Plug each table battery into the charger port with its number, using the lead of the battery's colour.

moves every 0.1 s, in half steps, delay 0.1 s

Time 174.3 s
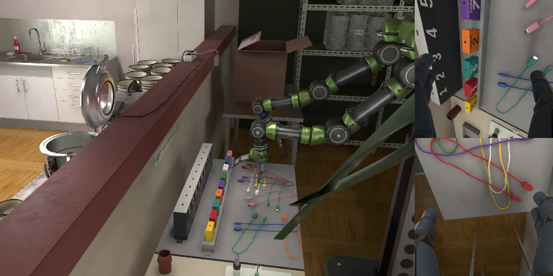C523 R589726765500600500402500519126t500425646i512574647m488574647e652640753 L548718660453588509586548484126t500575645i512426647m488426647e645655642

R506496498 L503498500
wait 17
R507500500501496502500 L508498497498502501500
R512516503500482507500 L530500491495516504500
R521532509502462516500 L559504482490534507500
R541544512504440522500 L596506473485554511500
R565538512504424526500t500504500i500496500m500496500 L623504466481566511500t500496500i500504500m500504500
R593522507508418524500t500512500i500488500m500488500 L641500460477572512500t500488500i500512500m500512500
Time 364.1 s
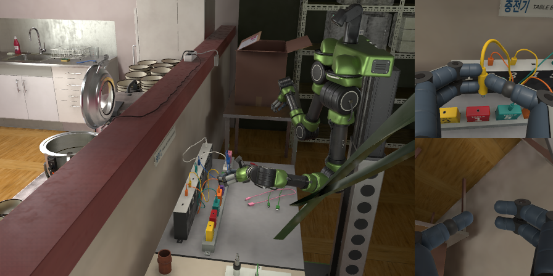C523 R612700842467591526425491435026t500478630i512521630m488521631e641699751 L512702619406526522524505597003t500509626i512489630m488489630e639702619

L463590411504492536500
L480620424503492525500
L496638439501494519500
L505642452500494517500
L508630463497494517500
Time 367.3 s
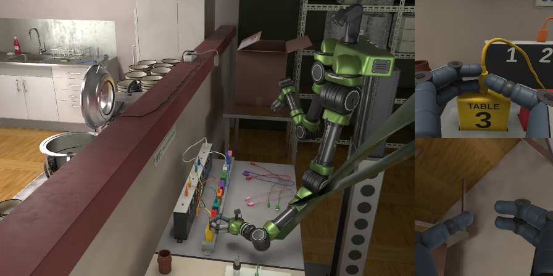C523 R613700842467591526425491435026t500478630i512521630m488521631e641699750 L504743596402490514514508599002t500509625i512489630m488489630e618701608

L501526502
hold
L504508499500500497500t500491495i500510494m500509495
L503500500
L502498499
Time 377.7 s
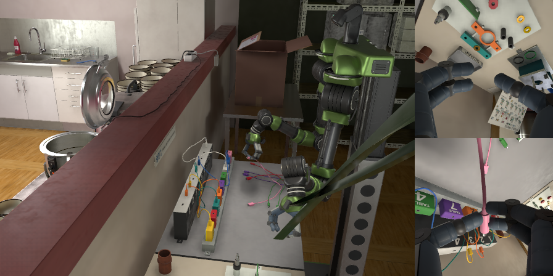C523 R558718703488582444565464433003t500490626i512510630m488511630e654702725 L562700517460591486552509415025t500521629i512480631m488480630e617699596

R501356556454500515500
R500356554456500517500
R501356553457500519500
R503356552457500519500
R505356551457500519500
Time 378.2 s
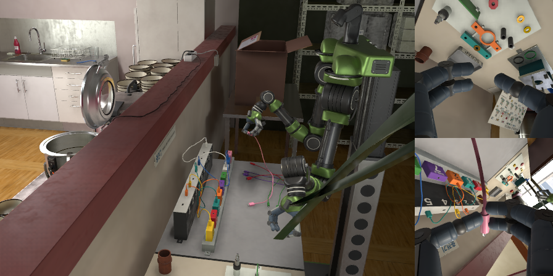C523 R557688713479559422570452446003t500490626i512510630m488511630e643702727 L562700517460591486552509415025t500521629i512480631m488480630e617699596

R505356548457500516500
R504354544459500515500
R505354538461498514500
R506352535459498512500
R507352530461498511500
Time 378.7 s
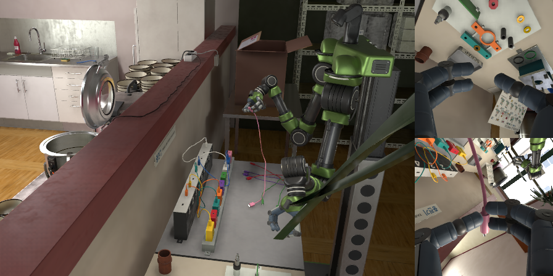C523 R557654723474528408576447462003t500491626i512510630m488511630e626698741 L562700517460591486552509415025t500521629i512480631m488480630e617699596

R507350527461498508500
R509348523464498504500
R510348520465496503500
R511348519467496499500
R511352519469496498500
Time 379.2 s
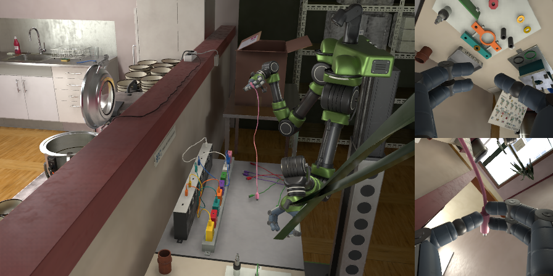C523 R558626728474505404579443476003t500491626i512510630m488511630e615691754 L562700517460591486552509415025t500521629i512480631m488480630e617699596

R513368518473496497500
R512392516478496496500
R510430510
hold
hold
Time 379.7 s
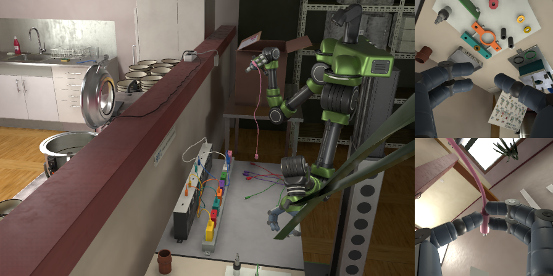C523 R560600731476489404578438488003t500491626i512510630m488511630e604679768 L562700517460591486552509415025t500521629i512480631m488480630e617699596

hold
hold
hold
hold
hold
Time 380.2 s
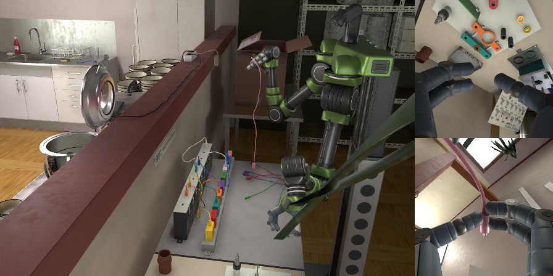C523 R560599731477488404578438489003t500490626i512510630m488511630e603678768 L562700517460591486552509415025t500521629i512480631m488480630e617699596

R504498499
hold
hold
hold
hold
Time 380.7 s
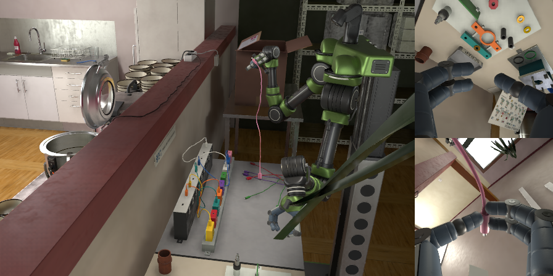C523 R560599731477488404578438489003t500491626i512510630m488511630e603678768 L562700517460591486552509415025t500521629i512480631m488480630e617699596

hold
hold
hold
hold
hold
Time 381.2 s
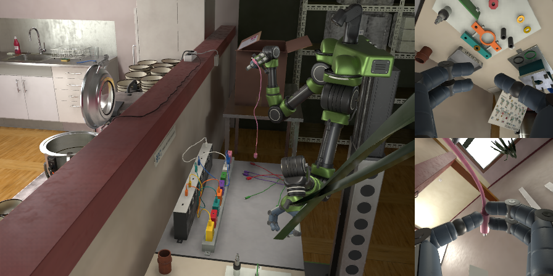C523 R560599731477488404578438489003t500490626i512510630m488511630e603678768 L562700517460591486552509415025t500521629i512480631m488480630e617699596

hold
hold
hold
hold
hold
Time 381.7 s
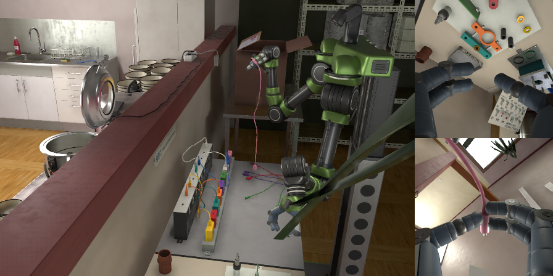C523 R560599731477488404578438489003t500491626i512510630m488511630e603678768 L562700517460591486552509415025t500521629i512480631m488480630e617699596

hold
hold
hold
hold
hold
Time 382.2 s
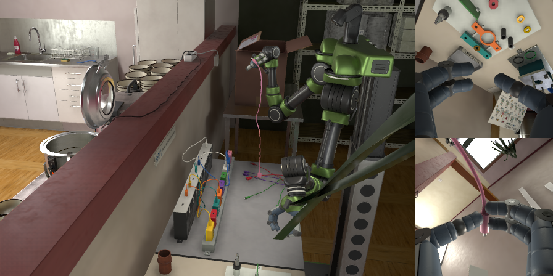C523 R560599731477488404578438489003t500490626i512510630m488511630e603678768 L562700517460591486552509415025t500521629i512480631m488480630e617699596

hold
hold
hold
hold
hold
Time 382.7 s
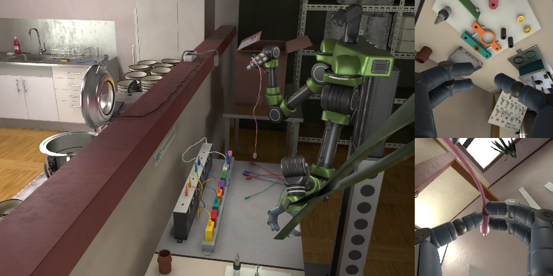C523 R560599731477488404578438489003t500490626i512510630m488511630e603678768 L562700517460591486552509415025t500521629i512480631m488480630e617699596

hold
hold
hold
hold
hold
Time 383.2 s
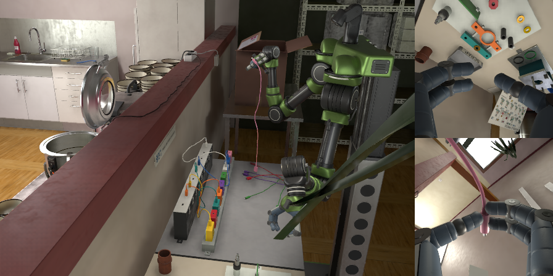C523 R560599731477488404578438489003t500491626i512510630m488511630e603678768 L562700517460591486552509415025t500521629i512480631m488480630e617699596

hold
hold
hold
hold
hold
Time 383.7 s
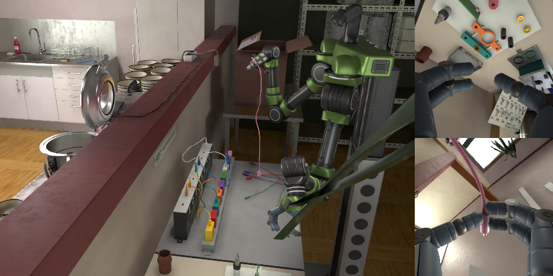C523 R560599731477488404578438489003t500491626i512510630m488511630e603678768 L562700517460591486552509415025t500521629i512480631m488480630e617699596

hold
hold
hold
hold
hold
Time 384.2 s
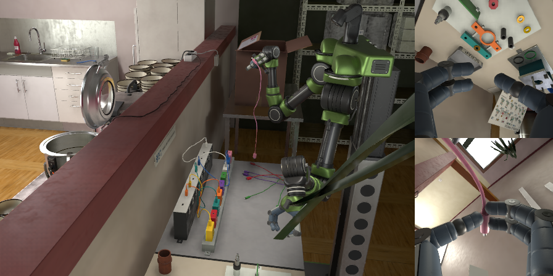C523 R560599731477488404578438489003t500490626i512510630m488511630e603678768 L562700517460591486552509415025t500521629i512480631m488480630e617699596

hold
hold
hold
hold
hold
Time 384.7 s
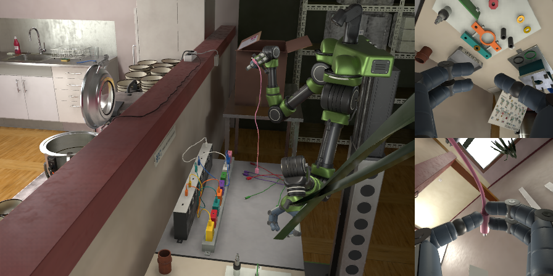C523 R560599731477488404578438489003t500490626i512510630m488511630e603678768 L562700517460591486552509415025t500521629i512480631m488480630e617699596

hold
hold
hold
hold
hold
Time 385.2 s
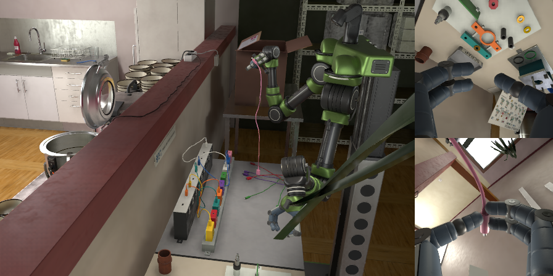C523 R560599731477488404578438489003t500490626i512510630m488511630e603678768 L562700517460591486552509415025t500521629i512480631m488480630e617699596

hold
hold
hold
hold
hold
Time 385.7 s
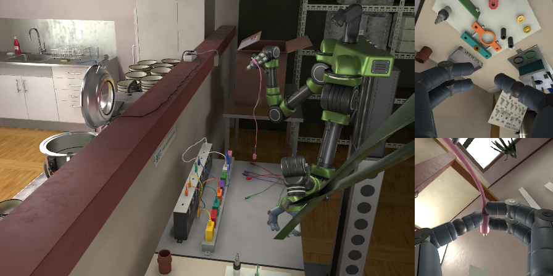C523 R560599731477488404578438489003t500490626i512510630m488511630e603678768 L562700517460591486552509415025t500521629i512480631m488480630e617699596

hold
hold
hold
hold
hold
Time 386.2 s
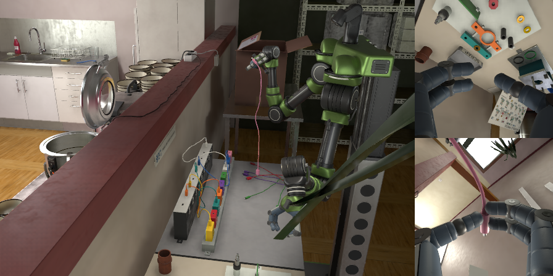C523 R560599731477488404578438489003t500490626i512510630m488511630e603678768 L562700517460591486552509415025t500521629i512480631m488480630e617699596

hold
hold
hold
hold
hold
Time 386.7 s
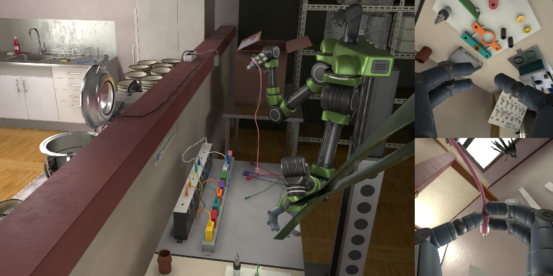C523 R560599731477488404578438489003t500490626i512510630m488511630e603678768 L562700517460591486552509415025t500521629i512480631m488480630e617699596

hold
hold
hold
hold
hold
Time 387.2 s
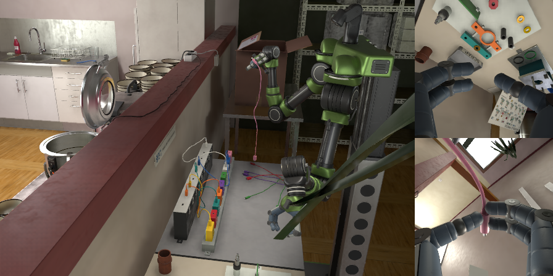C523 R560599731477488404578438489003t500490626i512510630m488511630e603678768 L562700517460591486552509415025t500521629i512480631m488480630e617699596

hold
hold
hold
R496516495485502489500
R490536490470504475500
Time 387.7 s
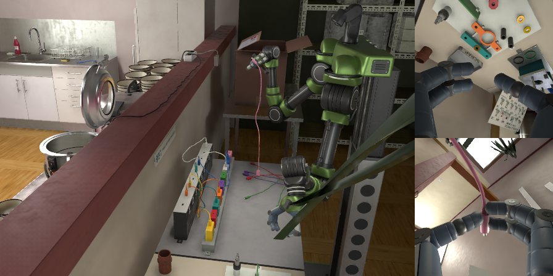C523 R560599731477488404578438489003t500491626i512510630m488511630e603678768 L562700517460591486552509415025t500521629i512480631m488480630e617699596

R483560483450506457500
R478572479437508447500
R478574479437508447500
R483566483446508455500
R490552490465504471500
